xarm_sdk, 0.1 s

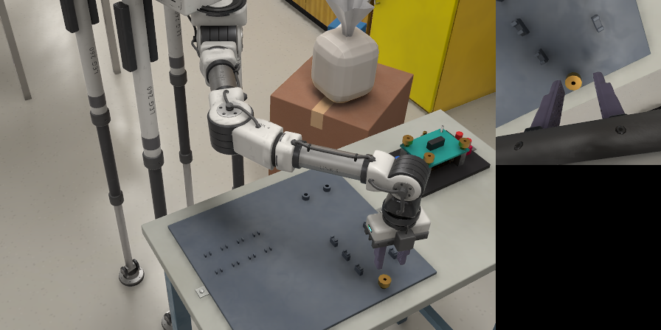R 870 -120 65, 0 0 -100, 51 86 1, 38. Base. Camera 1258 -885 1038, -54 52 -66, 70 72 0
arm.set_servo_cartesian([870.1, -119.9, 64.7, 179.7, 0.0, 149.0])
arm.set_gripper_position(294)
base.move(0.0, 0.0, 0.0)

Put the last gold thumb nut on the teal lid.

arm.set_servo_cartesian([876.6, -135.6, 49.3, 180.0, 0.1, 154.7])
base.move(-0.1, 0.0, 0.0)
